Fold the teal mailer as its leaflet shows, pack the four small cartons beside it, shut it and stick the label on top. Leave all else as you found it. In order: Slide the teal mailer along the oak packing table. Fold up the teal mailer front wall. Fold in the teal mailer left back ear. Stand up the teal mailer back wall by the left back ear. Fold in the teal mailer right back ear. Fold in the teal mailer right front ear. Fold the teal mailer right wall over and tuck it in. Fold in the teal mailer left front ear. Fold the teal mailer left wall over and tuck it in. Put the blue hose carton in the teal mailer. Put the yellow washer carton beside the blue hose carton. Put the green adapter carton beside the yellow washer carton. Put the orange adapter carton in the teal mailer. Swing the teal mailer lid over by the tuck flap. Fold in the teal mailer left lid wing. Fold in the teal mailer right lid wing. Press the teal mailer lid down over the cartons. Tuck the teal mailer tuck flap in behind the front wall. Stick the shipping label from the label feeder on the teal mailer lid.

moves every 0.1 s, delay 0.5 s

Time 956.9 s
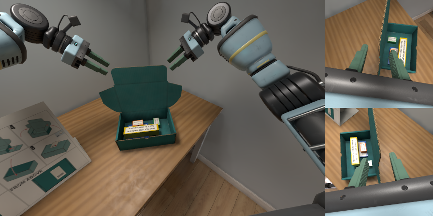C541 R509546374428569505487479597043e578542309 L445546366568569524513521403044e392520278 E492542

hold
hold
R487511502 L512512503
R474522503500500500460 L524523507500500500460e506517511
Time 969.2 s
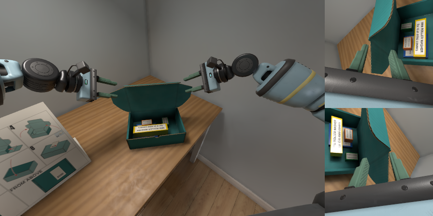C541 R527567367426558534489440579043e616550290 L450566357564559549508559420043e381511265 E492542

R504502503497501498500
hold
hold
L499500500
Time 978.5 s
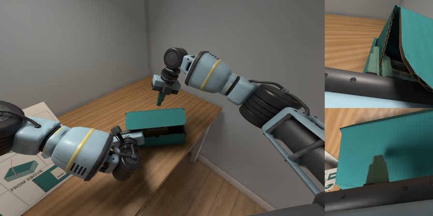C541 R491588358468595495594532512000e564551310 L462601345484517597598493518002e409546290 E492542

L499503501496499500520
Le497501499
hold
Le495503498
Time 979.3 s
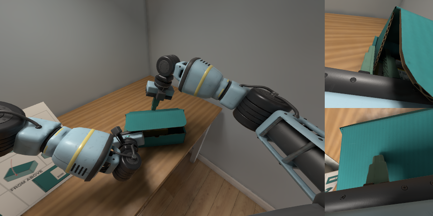C541 R489592356468595496594532512000e565553310 L462602344483518597598493518023e409547290 E492542

L505494472e501503500
L506494468e504502502
L511494467498502501478e506500503
L524494469489508502500e507492503
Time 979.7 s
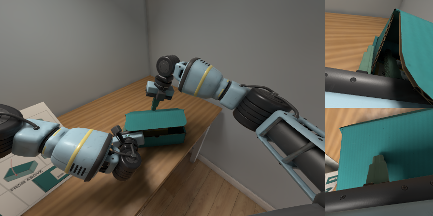C541 R489593356469595496594532512000e565553310 L462602343483520597598493519022e407548289 E492542

L538494471481514503500e506484503
L545493471478519503500e506480502
L547488474479520502500e507476502
L547479479480519502500e508469502
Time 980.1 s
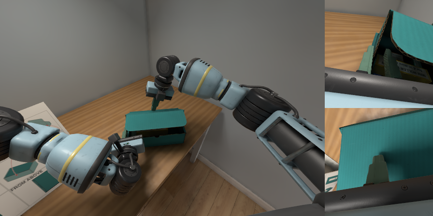C541 R489593356469595496594532512000e565553310 L464599331483520596598493518022e408549290 E492542

L544469487482516503500
L536461497484513502500
L523457508488509501500
L503462521493504500500e486474490
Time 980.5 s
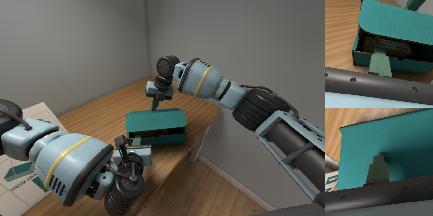C541 R489593356469595496594532512000e565553310 L480596318503545589600500497000e411541291 E492542

L489473530497500500500
L484490533499498500500
L486504528
L492506516
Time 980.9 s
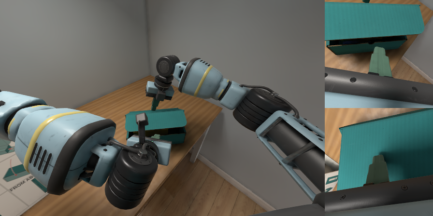C541 R489593356468595496594532512000e565553310 L497582313519566573597500475000e413527290 E492542

hold
hold
hold
hold
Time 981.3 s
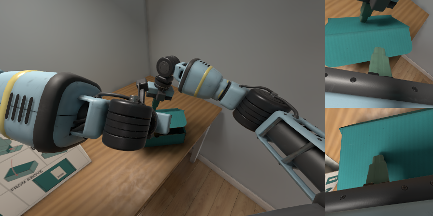C541 R489593356468595496594532512000e565553310 L494573326519569569597500474000e406525287 E492542

hold
L501500500
hold
hold
R500502500 L501511495
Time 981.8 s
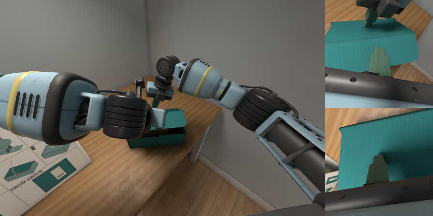C541 R489593356468595496594532512000e565553310 L492574328519569570597500475000e406525287 E492542

R500503499 L501523490e503509503
L501528490
R501503499 L501528494
R501504498 L500530498
L500527503
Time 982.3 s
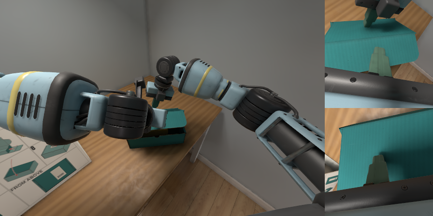C541 R489593356468595496594532512000e565553310 L493576327518569570597500475000e406526287 E492542

R500502499 L499524508e500513502
R500501499 L498519512e502509502
R500501499 L498514514e500507501
R500501499 L498510515
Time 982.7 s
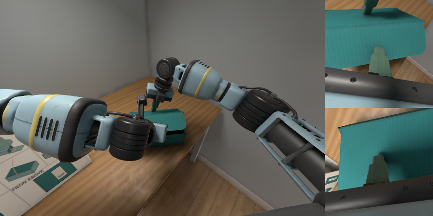C541 R490595356469595496594532512000e565554310 L493589325519569570597500475000e407534289 E492542

R500502498 L497505515
R501507496 L497505513
R501509495 L498504509
R501513493 L499505503500499500500
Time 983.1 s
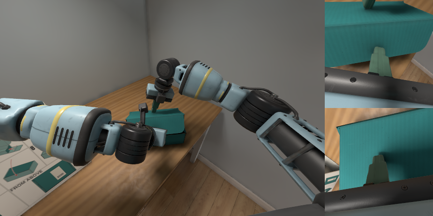C541 R490595355469595496594532512000e566554310 L492596329519569570597500474000e408538290 E492542

R502517491 L499506497
R502518491 L500505493
R501516493 L501500488
R501513495 L501492484e500495500
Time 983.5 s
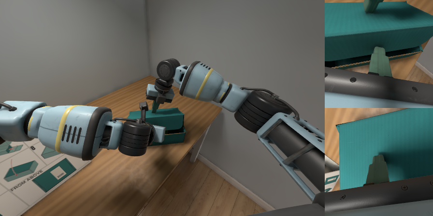C541 R490595354468595497594532512000e566555310 L492599333519570569597499474000e407540290 E492542

R500512496499499499500 L496485481e495489498
R500511497 L488483479e487487494
R500513497 L478481485e477486489
R500513497 L472482493e471486485
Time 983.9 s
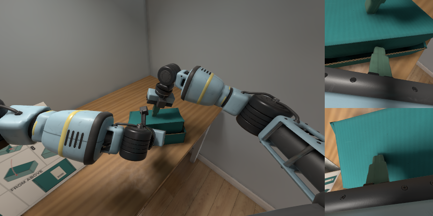C541 R490599352468595497594532512000e569557309 L492602330519570569597499475000e408542290 E492542

R500514497 L480490497
R500512498
R500511499
R500509499
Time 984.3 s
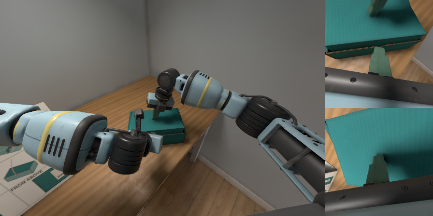C541 R490604351469595496594531512000e569560309 L487595322519569570597499475000e402537287 E492542

R500508499
hold
hold
hold
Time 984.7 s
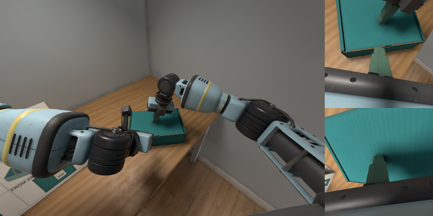C541 R490608350469595496594531512000e569562308 L482592321519569569597499475000e397535284 E492542

hold
L499500501
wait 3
R500500499 L487501504504505508535
R501493499499501499538 L474502508508510517500
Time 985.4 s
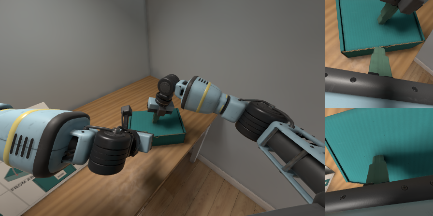C541 R490609350469595496594532512000e569563308 L482592321518570569597499475000e397535285 E492542

R505480501499504498500 L467501509509512522500e488484490
R513471503498507497500 L465501508509512524500e487482489
R531475507497512496500 L464502509509512525500e488484489
R548484511496517494500e529486499 L464502510509512526500e490485489
R558491513496520492500e533488497 L464503509508512527500e490489490
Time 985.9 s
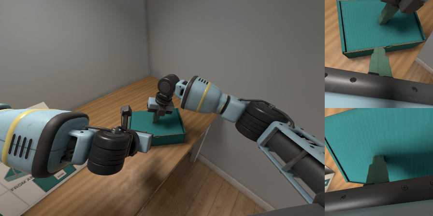C541 R490608350469595496594531512000e569563308 L480593322517569570596504472000e396535284 E492542

R560489514496521492500e532488494 L464500509508511527500e484501487
R560491513496521492500e530490493 L464502509507510527500e478515485
R560490514497521492500 L463503509506510527500e476522483
R560491514498521492500 L464502509505509527500e475522481
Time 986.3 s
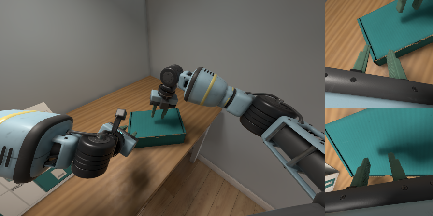C541 R497599351472596497596528501038e573557309 L465593326508562578582541459035e390528279 E492542

R561490514499521493500 L467501509505508526500e477521481
R560491513499521493500 L473501507504507522500e483517484
R557490513500520493500 L478500505503505517500e488511487
R548493511500516494500 L488501503502502510500e494507494
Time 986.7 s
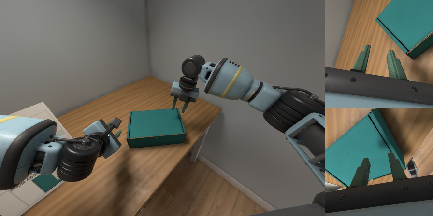C541 R526594357484599498593514466038e590551305 L447594330497552585546576455035e380530271 E492542

R537494508500513495500 L496501501
R520497505500507497500 L500500500500500500500
hold
R499500500
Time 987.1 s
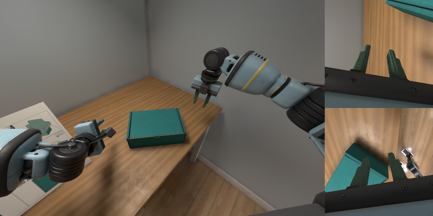C541 R552589362494600499579504438038e600547301 L434594334489544589511590457035e372537264 E492542

hold
hold
hold
hold
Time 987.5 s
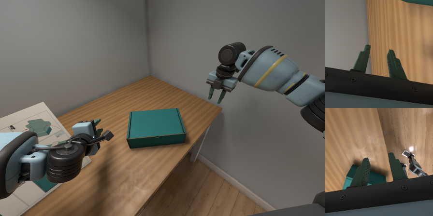C541 R565587365499600499568500427038e603545300 L432594335488542590505591458035e372538264 E492542

R500500500
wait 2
B499499501
B498497504
L501500499 B497493510
B495489517
B493485522
B492482527
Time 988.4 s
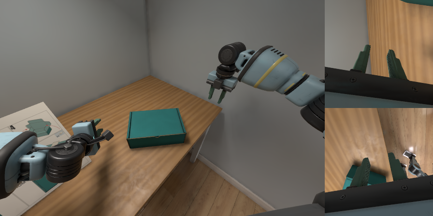C541 R565587365500600499569500427038e603545300 L432594334488542590506591458035e372538264 E492542

B490479532
B489476537
B488472541
B487470545
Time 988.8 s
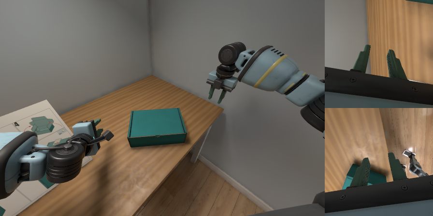C541 R565587365500600499568500427038e603545300 L432594334488542590506591458035e373538262 E492542

B486468549
B485465552
B484463555
B484462557
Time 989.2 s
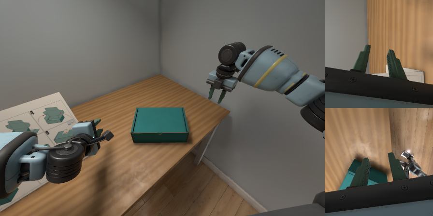C541 R565587365500600499569500427038e603545300 L432594334488542590506591458035e372538264 E492542

B484462558
B483461559
B483460559
B483460559
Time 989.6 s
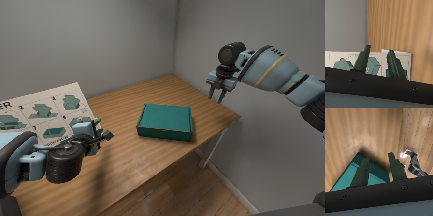C541 R565587365500600499569500427038e603545301 L432594334488542590506591458035e373538260 E492542

B484461559
B484461558
B484463556
B484464553
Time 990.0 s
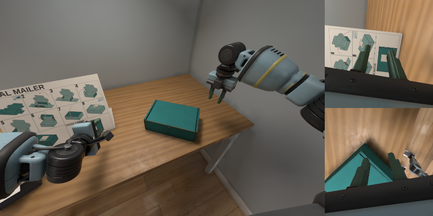C541 R565587365500600499568500427038e603545300 L432594334488542590506591458035e372538264 E492542

B485466551
B486468548
B488471544
B489474539
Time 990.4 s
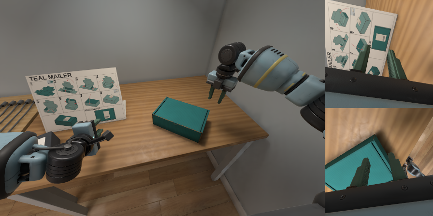C541 R565587365500600499569500427038e603545301 L432594334488542590506591458035e373538261 E492542

B490477535
B490480531
B492483526
B494486520
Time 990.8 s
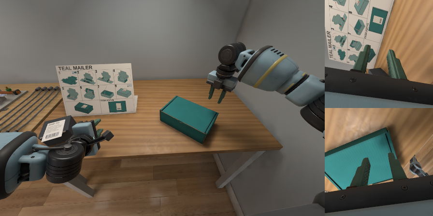C541 R565587365499600499568500427038e602545301 L432594334488542590506591458035e372538262 E492542

B496490515
B497494509
hold
hold
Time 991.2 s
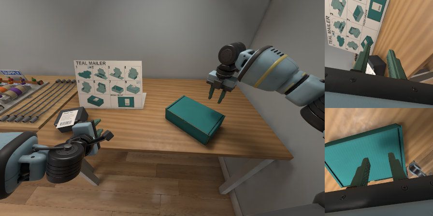C541 R565587365499600499569500427038e602545300 L432594334488542590506591458035e372538264 E492542

hold
hold
hold
hold
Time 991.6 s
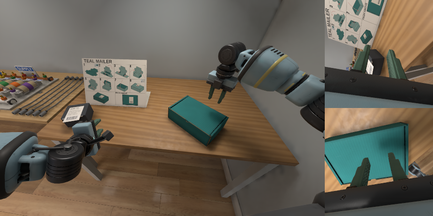C541 R565587365499600499569500427038e602545300 L432594334488542590506591458035e372538264 E492542

L477502505500499500500
L454504510500497500500e475510465
L440505513501496500500e473512458
L437505513501496500500e478505461
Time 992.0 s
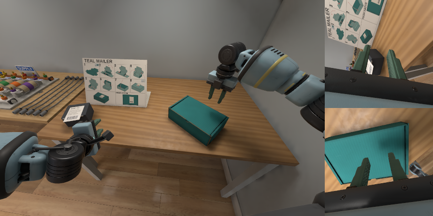C541 R565587365499600499569500427038e603545300 L432594334488542590506591458035e372538264 E492542

L437505513501497500500e483500465
L439504514501497500500
L447504512501497500500e491506477
L460504508500497500500e494510483
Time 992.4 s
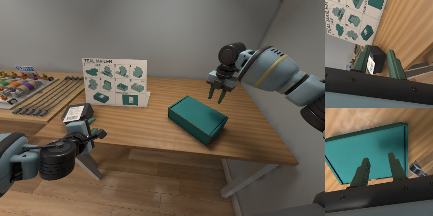C541 R565588365499600499569500427038e602545300 L423595337486543589506590458035e367540257 E492542

L478502504e498505493
L493500501
hold
hold
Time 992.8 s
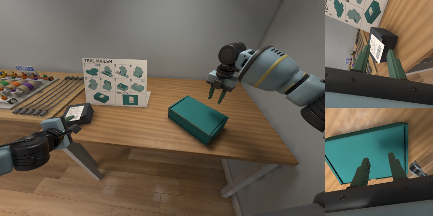C541 R565587365499600500569500427038e603546300 L393597344481541589509591460035e358542240 E492542

L497511506509500503500
L495522512517500505500
L494527514520501505500
L495523515519501504500
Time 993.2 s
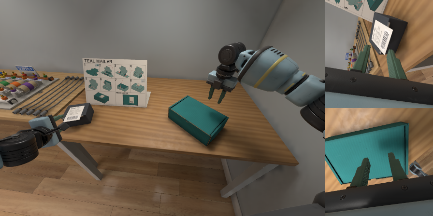C541 R565588365499600499569500427038e603546300 L385598345479541589510591460035e357544238 E492542

L496516517512501502500
L496508518505501501465
L497503513
L498501506
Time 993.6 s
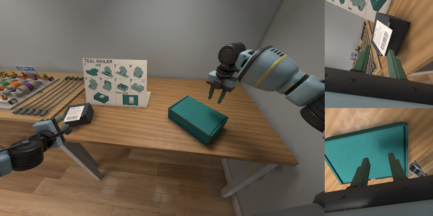C541 R565587365500600500569500427038e603545300 L383604349478525594505597475035e360552242 E492542

hold
L500500501
hold
hold
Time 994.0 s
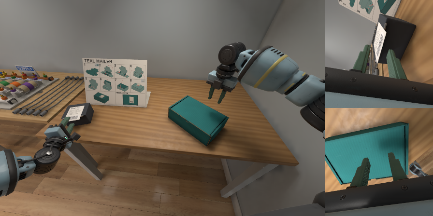C541 R565587365500600500569500427038e603545300 L381609355479510597503599490034e363558248 E492542

L501498498e499496500
L501495495e498494498
L503491490
L503485486
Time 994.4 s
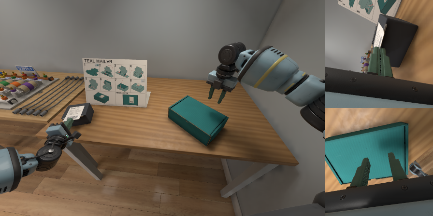C541 R565587365499600500569500427038e603545300 L381610357479510597502599490000e363559249 E492542

L503481484
L505477485
L511473491498503500500
L519473498494506500500
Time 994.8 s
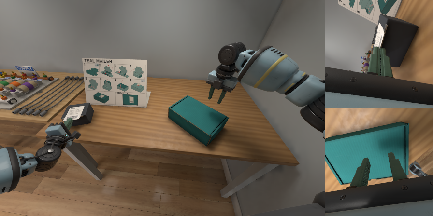C541 R565588365500600499568500427038e603545300 L381609356479511597502599490000e363557248 E492542

L536481503491511501500e499485501
L553493505490515501500e504486514
L562500505490517501500e507489520
L564501504491518500500e510490524
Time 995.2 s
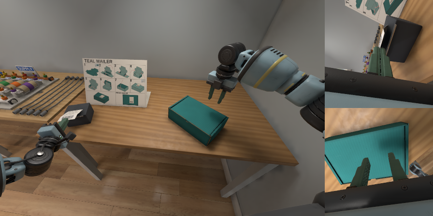C541 R565588365499600499569500427038e603546300 L383600349479511597502599489000e359552240 E492542

L565500504493519500500e511490525
L565500504494520500500e513492526
L564499504496521499500e515492527
L563499503498521498500e517497527
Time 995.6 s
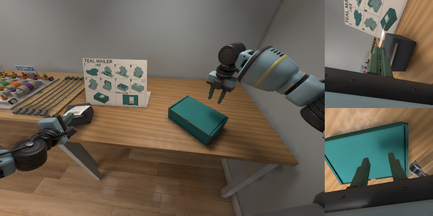C541 R565587365500600499568500427038e603545300 L401593350496524597498597476000e360546244 E492542

L564499502499520498500
L564497502501520497500
L564498502503520497500
L563497503505520496500
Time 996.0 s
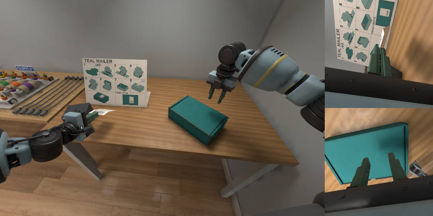C541 R565587365500600500568500427038e603545300 L426593351520533592490594469000e364543252 E492542

L563496503506519495500
L562497502507516494500
L561497503505509496500e534519526
L559498504
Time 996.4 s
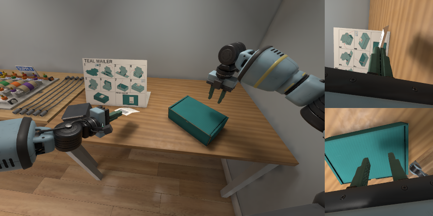C541 R565588365500600499569500427038e603546300 L457593352551532580483595473000e374546267 E492542

L560497505
L559499505500500500500
L558498505
L558498505
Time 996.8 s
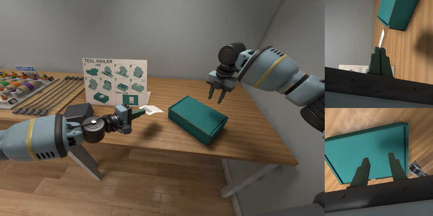C541 R565587365500600499568500427038e603546300 L485592353571522567484598485000e387558277 E492542

L559499504e554495517
L557500504
L549506504
L538514503
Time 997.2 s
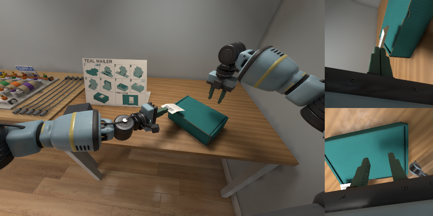C541 R565587365500600499569500427038e603545300 L511590355572521566485598486000e407556288 E492542

L521522502
L507525501
L500517500
L500506499
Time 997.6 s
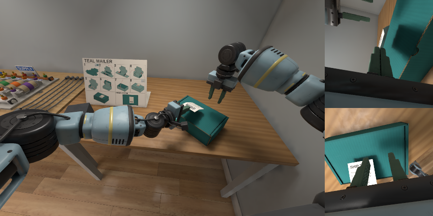C541 R565587365500600499568500427038e602545300 L536590356573520566485598486000e430556294 E492542

hold
hold
hold
hold
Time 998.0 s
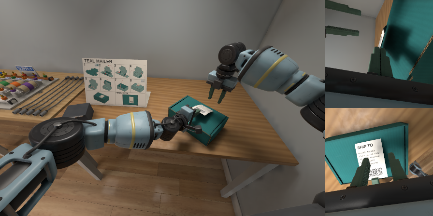C541 R565587365499600499569500427038e603545300 L544598357572521566485598486000e436563292 E492542

hold
L499499500
hold
hold
hold
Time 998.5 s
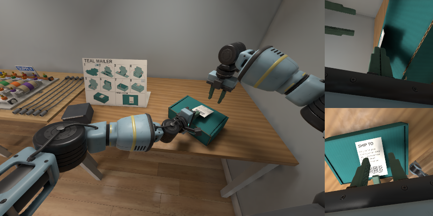C541 R565587365499600500569500427038e603545300 L544600357572521566485598486000e437565292 E492542

R495513505 L497504498
R491526510500501500500 L494507496
R489533511 L493508495
R491532510501501499500 L494506496
R495531506
